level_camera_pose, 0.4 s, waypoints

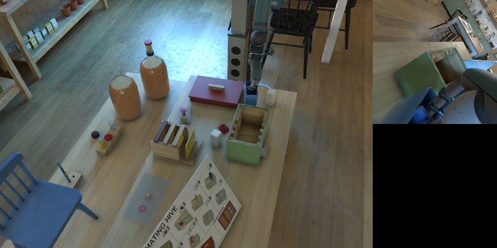R 234 1111 1236, -21 98 -2, -4 -3 -100, 1, tips 15 37 124, 22 53 125, 4 53 125. Base. Camera 2065, -6 74 67, 100 8 0
R559778559479598498496497400001t500500500i500500500m500500500 B500500500

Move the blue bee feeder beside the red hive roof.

R560786559479598497496497400000t502517493i499489496m501492496
